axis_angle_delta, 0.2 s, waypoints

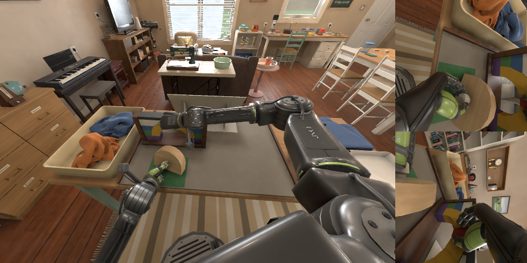R 594 -64 943, 67 -9 -74, 27 95 13, 27, tips 15 25 125, 24 68 125, 7 68 125, -10 40 66, -22 39 60. L 438 12 863, 65 -69 -31, -27 -59 76, 18, tips 15 -29 124, 24 -62 125, 5 -63 125, -10 -43 56, -22 -42 51. Base. Head -20 45. Camera 99 -28 1387, 66 -24 -71, -34 -94 0

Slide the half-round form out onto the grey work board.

right position: 0.0 0.0 0.0; gripper: 2.7; thumb: 0.0 0.0 0.0; index: 0.0 0.0 0.0; middle: 0.0 0.0 0.0; ring: 0.0 0.0 0.0; little: 0.0 0.0 0.0
left position: -0.8 0.3 0.0; rotation: -0.60 -0.77 0.21 0.3; gripper: 0.4; thumb: 0.2 -2.9 -1.1; index: -0.2 1.3 -0.5; middle: 0.0 1.5 -0.7; ring: 0.0 0.1 0.0; little: 0.1 0.1 0.1
base: 0.0 0.0 0.0
